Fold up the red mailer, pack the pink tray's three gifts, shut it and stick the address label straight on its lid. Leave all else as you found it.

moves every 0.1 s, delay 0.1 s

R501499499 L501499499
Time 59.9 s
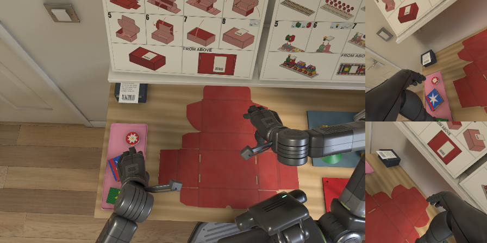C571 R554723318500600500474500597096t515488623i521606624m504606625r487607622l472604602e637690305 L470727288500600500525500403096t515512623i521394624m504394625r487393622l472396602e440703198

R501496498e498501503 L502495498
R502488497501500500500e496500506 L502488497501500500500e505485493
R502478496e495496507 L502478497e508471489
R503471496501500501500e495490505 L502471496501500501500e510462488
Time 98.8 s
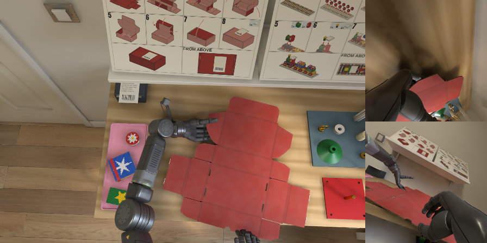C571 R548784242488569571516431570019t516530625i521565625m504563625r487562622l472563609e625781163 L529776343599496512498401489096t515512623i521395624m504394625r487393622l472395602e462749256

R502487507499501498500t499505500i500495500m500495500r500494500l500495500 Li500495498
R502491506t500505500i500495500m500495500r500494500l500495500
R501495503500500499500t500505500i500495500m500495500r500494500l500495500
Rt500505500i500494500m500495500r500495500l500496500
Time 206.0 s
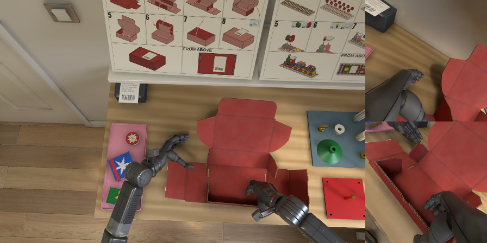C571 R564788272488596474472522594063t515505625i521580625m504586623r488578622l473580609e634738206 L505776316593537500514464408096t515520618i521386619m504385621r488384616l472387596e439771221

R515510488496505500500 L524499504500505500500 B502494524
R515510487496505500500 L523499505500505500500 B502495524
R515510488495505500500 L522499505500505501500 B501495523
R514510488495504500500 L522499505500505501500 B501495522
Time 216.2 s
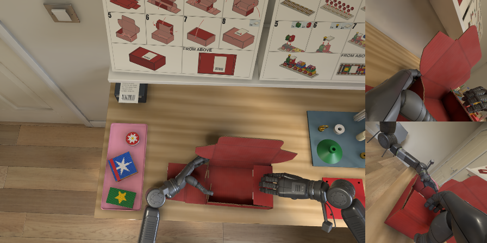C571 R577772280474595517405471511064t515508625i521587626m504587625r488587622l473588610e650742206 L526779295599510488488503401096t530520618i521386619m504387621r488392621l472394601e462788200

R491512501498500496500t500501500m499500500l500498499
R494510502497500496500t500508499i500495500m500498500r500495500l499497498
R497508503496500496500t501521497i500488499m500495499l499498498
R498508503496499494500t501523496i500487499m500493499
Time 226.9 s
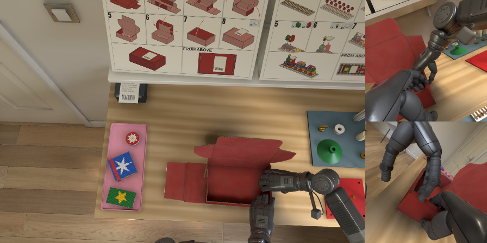C571 R578787284486599502402486511003t516541620i522559624m504560624r488561621l473563609e641742214 L574776262534593517494520402062t515490624i525410625m504416625r488415621l473413610e486774226

Li493512500
L495510500i493513500
L494512500i494515500
L493513500i494516500
L493514500i493517500
Li493519499
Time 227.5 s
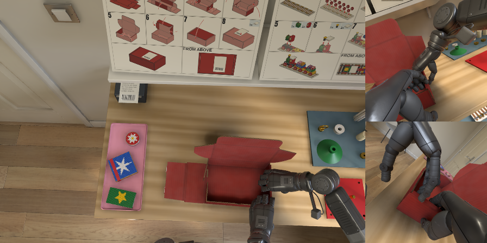C571 R578787284486599502402486511003t516542620i522559624m504560624r488561621l473563609e641742214 L574776261535592518493522403062t515490624i525409625m504416625r488415621l473413610e485775226

Li493520499
Li492522499
Li492523499
Li492524498
L493515500i492525498
L492516499i492526498
Rt503525486i498483492r500496499l501498500 L491518499i492527498
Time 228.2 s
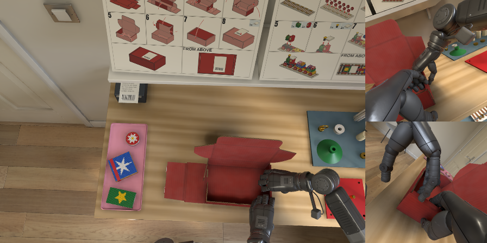C571 R578787284486599502402486511003t516542620i522559624m504560624r488561621l473563609e641742214 L574776262535592519493522403062t515490624i524410625m504416625r488415621l473413610e485775226

L491519499i492528497
Li492530497
Li492531496
Li492533496
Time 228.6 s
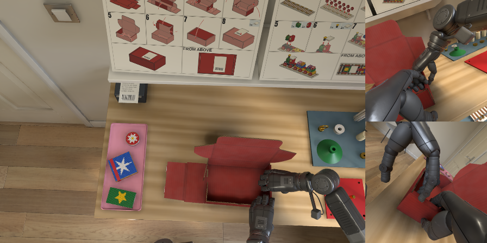C571 R578787283486599502402486511003t515542620i521559624m504560624r487561621l473563609e641742214 L574776261536591520493524403063t515490624i523409625m504416625r488415621l473413610e484775225

Li493534496
Rt504527487i499479492m500489496l500498499 Li494534495
L493521500i495534495
L492522499
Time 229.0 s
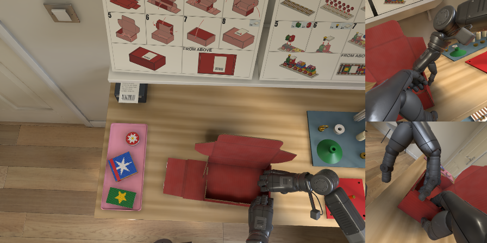C571 R578787283486599502402486510003t516542620i520560624m504560624r487561621l473562609e641742214 L573776261536591520493524403061t515490624i521411625m504416625r488415621l473413610e484775225

Ri501478490r501496499l499499500 L491524499m501499500
R502505502 L491525499m501499500
L491525499i496535494
Lm501499500
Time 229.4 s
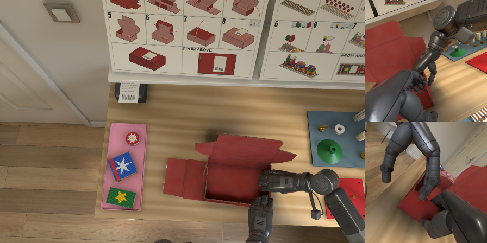C571 R578787283486599502402486510003t516543621i520560625m503560624r488561621l472562609e641742214 L573776261536591521493525404062t515490624i521411625m504416625r488415621l473413610e484776225

hold
hold
L496517501491500505500m500499501
L499509503491503505500e502494507
Rt503526485l500498500 L500501503491504504500
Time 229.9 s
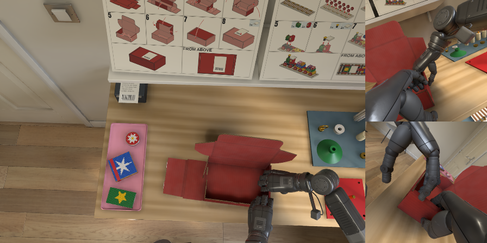C571 R578787283486599502402486510003t516543621i520560625m503560624r488561621l472562609e641742214 L573776261536591521492525404062t515490624i521411625m504416625r488415621l473413610e483775225

L498494502492502503500i496534494
L495492500m502495501
L492492499i498523494m503495500
Rt501526486i500477490l501498500 L493493499i499509497m504496500
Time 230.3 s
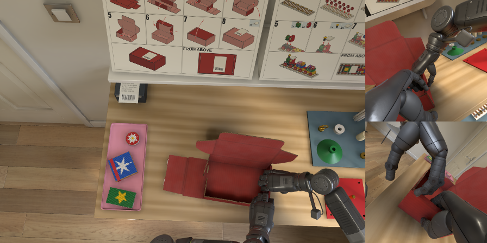C571 R578787283486599502402486511002t517543621i520561625m504559624r488559621l472561609e641742214 L573773262533594514488519402047t515490624i516441621m502415626r488415621l473413610e485772228

Li500481505m503499500
Li502476506m500502500
Rt500527485i497478490l500498500 Li503476504
Li504487501
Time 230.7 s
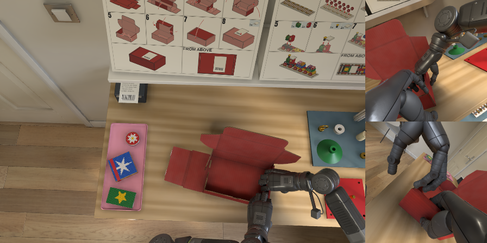C571 R578787284486599502402486511002t518542621i523560625m504559624r488558621l473559609e641742214 L571772262533594513488517402055t515490624i518425625m505414626r488415621l473413610e484772229

hold
Ri503475489r500499500l500498499
L498500500
L498501500
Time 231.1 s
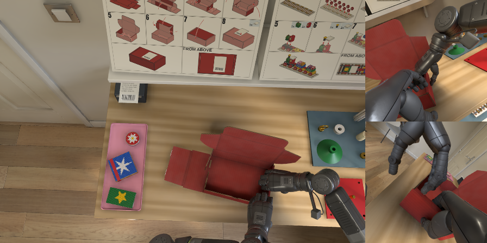C571 R578787283486599502402486511002t516543621i517560625m503559624r488559621l473558609e641742214 L571772262533594513488517402059t515490624i521416625m505415626r488415621l473413610e484772229

Rt499526485i499477489r500498500l499500500
hold
Ri497478490
Ri493480492
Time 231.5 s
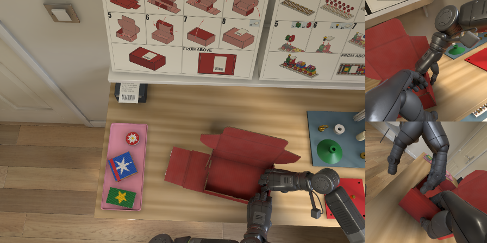C571 R578787284486599502402486511002t518542621i527560625m504558624r488558621l473557609e641742214 L571772263533594512488517402059t515491624i521416625m505415626r488415621l473413610e484772229

L498500500500503500500
Ri493480491r500497499l501499500 L494503502500509500500
Ri495478490l502498500 L492506503500511500500
L492509502500508500500
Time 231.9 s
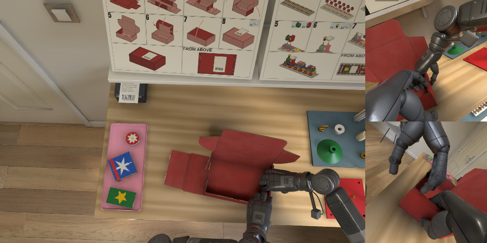C571 R579787284486599502402486511002t517542621i524560625m504559624r488558621l472558609e641742214 L571773263533594511483517403059t515491624i521416625m505415626r488415621l473413610e482772229

L494511500
L495514498
L496516498i499501500
Rt498527485i496477489m501490495
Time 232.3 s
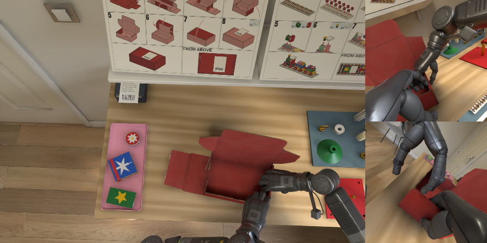C571 R579787284486599502402486511002t517542621i524560625m503559624r487558621l473558609e641742214 L569774263535593510476520405061t515491624i523414625m505415626r488415621l473413610e476773227

Li497504500
Li496506501
Li496507501
L498513501i496508501
L498514501i495509501
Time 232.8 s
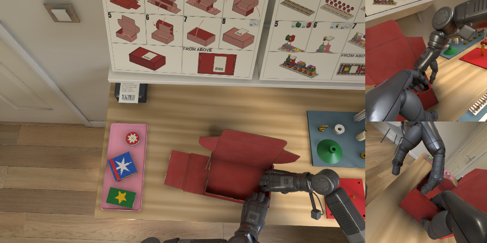C571 R578787283486599502402486511002t516542621i521560625m503559624r487558621l472558609e641742214 L568775262537592512476522405062t515491624i523412625m505415626r488415621l473413610e475773226

L497516501
L496517501i495510500
L496518501i495511500
Rt499526486i498476489l502499499 L498518500
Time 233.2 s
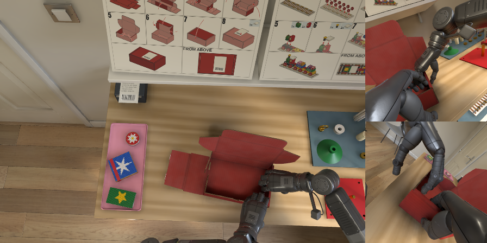C571 R578787283486599502402486511002t515542621i521560625m504559624r487558621l472558609e641742214 L568775262537592513476522405062t515491624i521412625m505415626r488415621l473413610e474774226

hold
Li497511500
Li497512500
Ri496477489l501500500 Li497513500
L498517500i497514499
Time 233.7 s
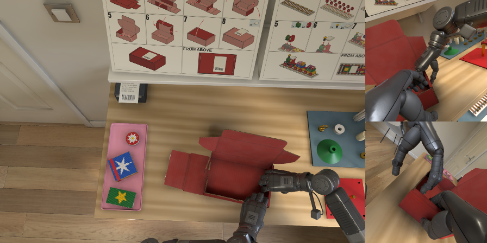C571 R578787283486599502402486511002t516542621i524560625m504559624r487558621l474559609e641742214 L568775262537592513477523406062t515491624i521412625m505415626r488415621l473413610e474774226

L497518500
Ri499476488l500499500 L497520500i497515499
L497521499i497516500
L497521499i496517500
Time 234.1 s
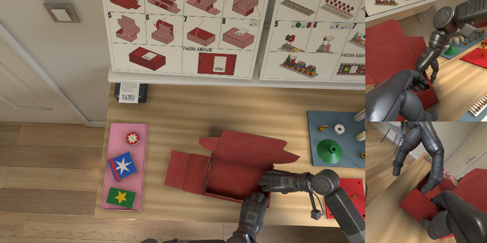C571 R579787283486599502402486511002t515542621i521560625m504559624r487559622l473559609e641742214 L568776262538592513477523406062t515491624i522412625m505415626r488415621l473413610e474774225

Li496518500
hold
Rl499499500 Li496520499
Li496521499
Li496522499
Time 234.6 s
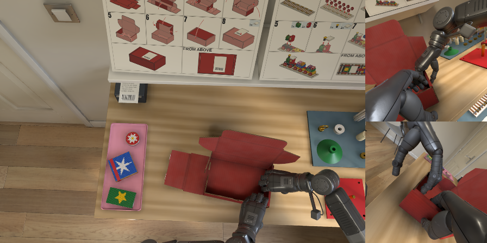C571 R579787283487599502402486511002t515542621i521560625m504559624r487559622l473559609e641742214 L567776262538591514477524406062t515491624i522411625m505415626r488415621l473413610e473775225

L497521500i496523499
L496523500i496524499
L496524499i496524498
L495525499i496525498
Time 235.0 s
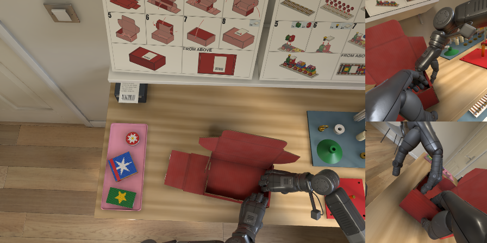C571 R579787283487599502402486511002t515542621i521560625m504559624r487559622l472559609e641742214 L567776262538591514477525406062t515491624i522411625m505415626r488415621l473413610e473775225

L497524499i497518499
Li500499500
Li501495501
Li501494500
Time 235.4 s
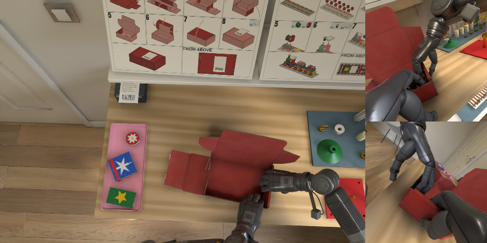C571 R579787283486599502402486511002t515542621i521560625m504559624r487559622l472559609e641742214 L566783262534594509476518405054t515491624i518427625m505415626r488415621l473413610e472776224

Li502493500
L499495503i502493500e499495505
L498485507i502494500
L494472510t500504500i501493500m499497499r500497500l500497499
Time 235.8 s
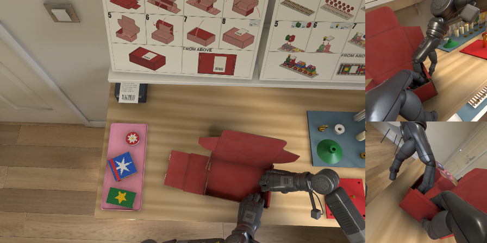C571 R578787283486599502402486511002t515542621i521560625m504559624r487559622l472559609e641742214 L566782262534594509476517404058t515491624i520419625m505415626r488415621l473413610e473775224

L487458510t500509500i501489500m499491499r500491500l500494498
L477456513500501499500t500514500i500485500m500486500r500487500l500490496
Rt500525487i498475488l499498500 L464466523500504497500t500517499i500486500m500483500r500484500l500488495
L454482533500506495500t500517496i500483497m500483498r500486498l499486493e450485499
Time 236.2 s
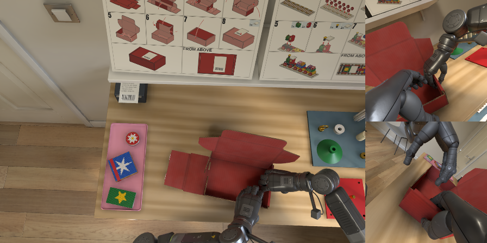C571 R578787283486599502402486511002t515542621i522560625m504559624r487559622l472559610e641742214 L558766269535593508475518405088t515505624i521402625m504401626r488402622l473403606e469768231

L449491539500508493500t500517493i500483493m500483494r500483495l499485491
Ri497476488l500501500 L447494537500510491500t500516492i500483491m500486493r500487494l500485489
L444497530500512490500t499517490i500486490m500487491r500486492l499485487
L441498524500514489500t498510493i500489492m500489492r500491494
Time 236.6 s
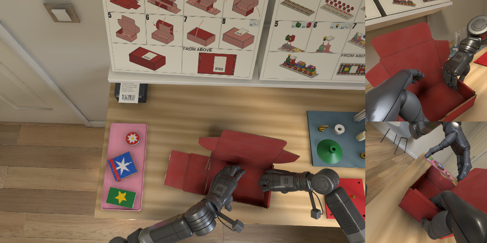C571 R578787284486599502402486511002t516542621i523560625m504559624r487558622l472559610e641742214 L542763281544590503466520408096t515523617i521384618m504384619r488385616l472386595e452764228

Rl501498499 L443498519500516488500t500506495r500491494
L446498517499517487500
L450499515499517487500
L453499514499517487500
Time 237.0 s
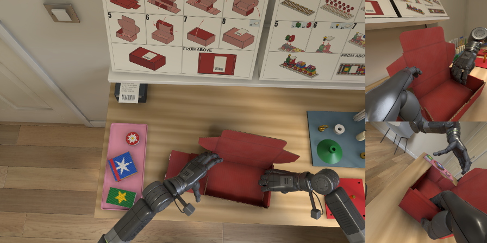C571 R578787284486599502402486511002t516542621i522560625m504559624r487558622l472558609e641742214 L520762288557582492451526417096t515531611i521376612m504375613r488375610l471379588e433758219

L457500513498517487500r500499499
L464500512496516487500
L474500512493513487500
L485501512489506489500
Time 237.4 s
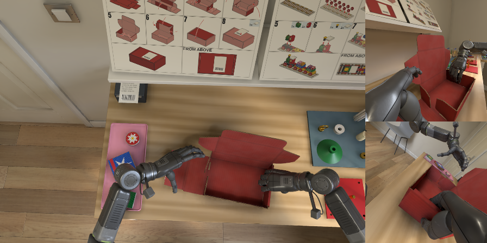C571 R578787284487599502402486511002t516542621i522560625m504559624r487558622l472558609e641742214 L504762293567570476440533427096t515531611i521376612m504375613r488374609l471379588e432758217

L494503510486497492500
Rm501490495l499499500 L499504508485489495500
L501506505485485497500
L501505505486484497500
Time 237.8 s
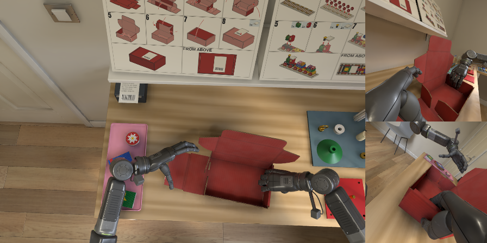C571 R578787284487599502402486511002t516542621i522560625m504559624r487558622l472558609e641742214 L502763297577557469450523417096t515531611i521376612m504375613r488374609l471379588e435759219

L502506504486484497500
L502505505487483498500
L502506504487483498500
L502505504487484498500
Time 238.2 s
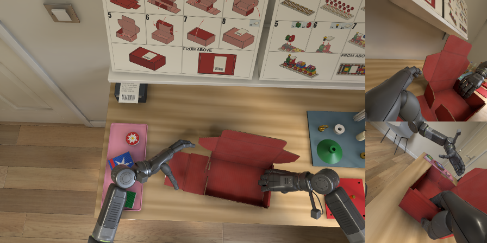C571 R578787284487599502402486511002t516542621i522560625m504559624r487558622l472558609e641742214 L503765299583550476467510406096t515531611i521376611m504375613r488374609l471379588e432760216

L502506504486484498500
L502507505486484498500
L503508505486484497500
Ri497475487 L504509507486485496500
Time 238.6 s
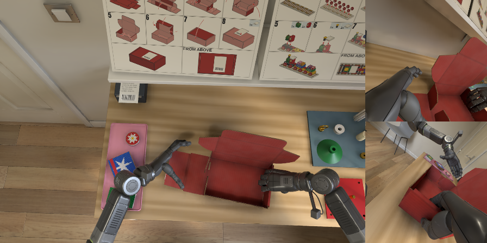C571 R578787284487599502402486511002t516542621i522560625m504559624r487558622l472558609e641742214 L503768302589544486488493401096t515531611i521376611m504375613r488374609l471379588e429759213

L505511509485487494500
L514513509486493492500
L532514506491503489500
L539511502496509489500
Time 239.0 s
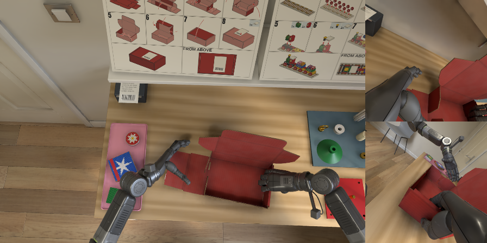C571 R578787284487599502402486511002t516542621i523560625m504559624r487558621l472558609e641742214 L507772305594533491500475403096t515531611i521376611m504375613r488374609l471379588e430759213

L526506500
L509500500500503498500
hold
hold
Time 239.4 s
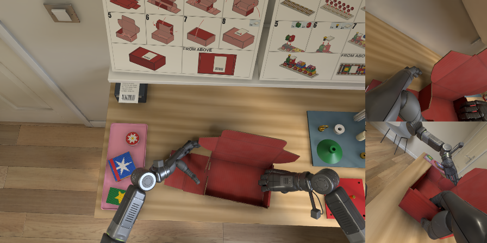C571 R578787284487599502402486511002t516542621i523560625m504559624r487558621l472558609e641742214 L516774305595526483490473404096t515531611i521376611m504375613r488374609l471379588e438764217

L511501497500501497500t500499502i500502502m500502502r500502502l501502502
L522502494500503494500t500498501i500501500m500501500r500503502
L529504492500505491500t500492505i500504502m500503501
L527503492501505490500t500499500i500501500m500501500
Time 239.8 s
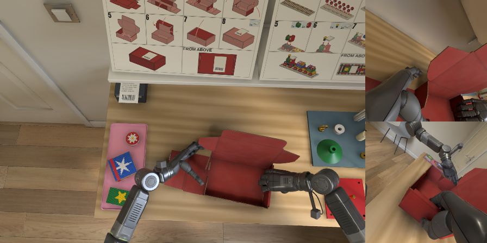C571 R578787284486599502402486511002t516542621i523560625m504559624r487558621l472558609e641742214 L523775303596519479485474405096t515529613i521378612m504376613r488376610l472382591e443768218

L519504492503504491500t500494503i500504502m500502501
L509503493504502493500t500489505i500507504m500504502
L503503495505501495500t500485507i500508504m500504502
Ri497474487r500496499l500501500 L501503496506500495500
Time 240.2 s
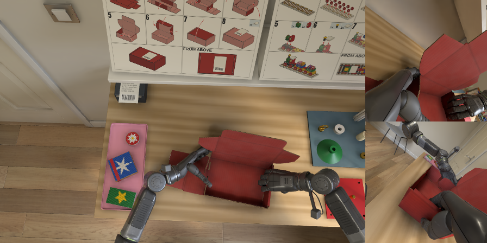C571 R578787284486599502402486511002t516542621i523560625m504559624r487558621l472558609e641742214 L528776301597510476479480404096t515518619i521384616m504380615r488377610l472382592e448773216

L500505496507500496500t500511494i500493497m500497499
Rt499520491i498480491m501493497r500497499 L499506497508501496500i500491496m500496499
R501503500t500507498i500493498m500497499r500499499l500499500 L500507497510501497500t499517491i500492496
R501501499t501500500i501500500m500499500r501500500 L500508498511501498500t497507497i500500501m500501502r500502502l500501501e509507497
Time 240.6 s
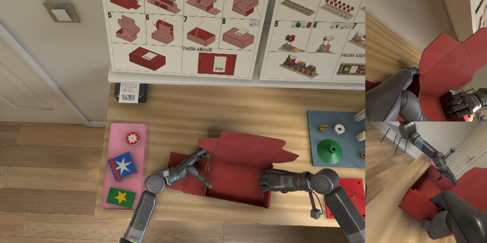C571 R578787284486599502402486511003t515542621i523560625m505559624r487559622l472560609e641742214 L527777300597508477477490403096t519524616i521378613m504378615r488377610l472382592e451776214

R500500499500501500500i499500500m500499500 L500508498509501499500t494500500i500503502m500501500e506505497
R500499500500502500500t500501499 L499507498506501500500t492489506i500508504m500504501r500504504l500503502e505503499
R499498500500504499500 L499506498505500500500t491477509i500514506m500507502
R499497501500506499500t499494502i498500500m500501500l501499500 L499506499505500500500t492474508i500515506m500508503r500505503l500503502
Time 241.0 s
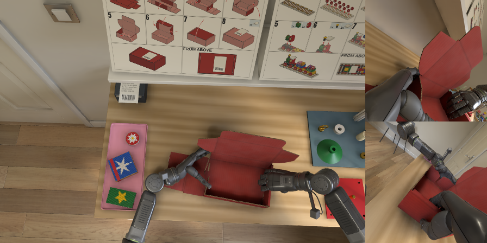C571 R578787284487599502402487513006t516539622i523561625m504560625r488559622l472559610e641742214 L527778301597508476476499403096t527520618i521382616m504380615r488380614l472385595e453777214

R498496502500508499500t499498501i498498499m499500500r500498499 L500505499504500499500t492474506i499514505m500508503r500504502
R497496503500509499500t500504500i499496499m500499500 L500505500504501499500t491476503i499512503m500506501
Rt501510497i500494498m500497499l500498499 Lt492483501i499511503m500507502r500502502l499499499
R499497500500503500500t501510497 L500501499503500500500t494492500i500508503m500504503r500504503l499501501
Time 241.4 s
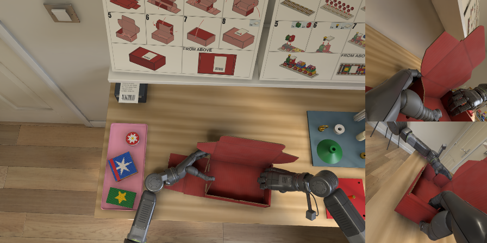C571 R577786285489599503403489523008t515536623i521557624m504559625r488559622l473560610e643741213 L527780301597508476476504403075t522485625i520398622m504391619r488384616l473390598e455778213

Rt501508498 L500500498502500501500t495496501i500512506m500511507r500508505l499505503
Rt500506498i499500500 Lt496505502i500507505m500507506r500513504l500508505
Rt500505499i500501501m500500501l499498500 Lt497507501i500506503m500513503r500512503l500508505
R500499500t500505499r500499500 Lt499504499i500509500m500510500r500513501l500509505
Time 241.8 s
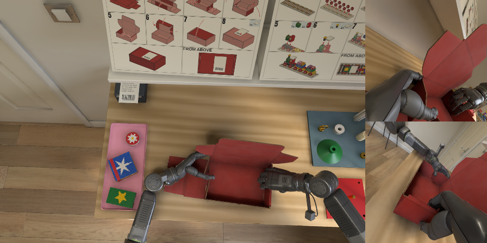C571 R577786285489599502403489523007t515535624i521556624m504558624r488559622l473560610e643741213 L527780301597510477476505403072t517487627i521401626m504399625r488395621l472396603e455778213

Rt500504499m500501500 Lt500503499i500506500m500506500r499513500l500510505
Rt501504499i500501500m500501500l500497499 Lt501504499i500502499
Rt501503499 Lt500503499i500502499m500502500r500507500l500506502
Rt501510497i500498499m500499499r500498499 Lt500504499i500502500m500501500
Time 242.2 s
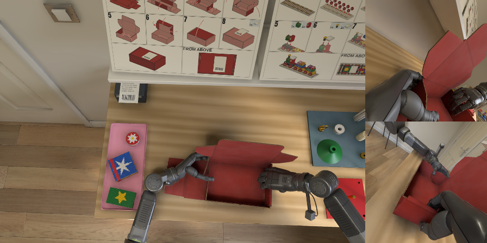C571 R577786285489599502403488523010t515533624i521558624m504559625r488559622l473561610e643741213 L527780301597510477476505403071t517492626i521406625m504407625r487409621l472408608e455778213

R500499500501498501500t503523491i499491497m500495498r500496499 Li500502500m500501500r500503500l500503501
R500498500501497501500t505536482i499484493m500491496r500495498l500496499 Li500502500m500502500r500504500l500503501
R500498500501497502500t506538479i499484492m500491496r501494498 Lt498502499i500503500
R501498500500497501500r501493497 Lm500501500r500501500
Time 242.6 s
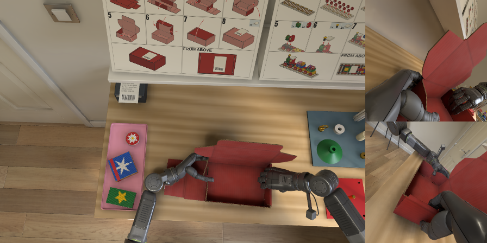C571 R577786285488599503403488520004t515536623i521554623m504557624r487559622l473561610e642741213 L527780301597510477476505403071t517494625i521407625m504408625r487412621l472411609e455778213

R501499500500497501500i499484493m501491496 Lt499502500
hold
Rt505536480i499483492 Lt499502500
R500499500500500500500 Lt499502500
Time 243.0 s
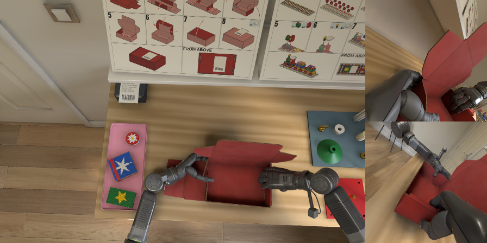C571 R577786285487599502402487516004t515537623i519555624m504557624r487558622l473560610e641741214 L527780301597510477476505403072t516495625i521408625m504409625r487412621l472412609e455778213

R500500500500500499500 Li500501500
R499501500500500497500
R499503500500501495500
R498504500499501493500
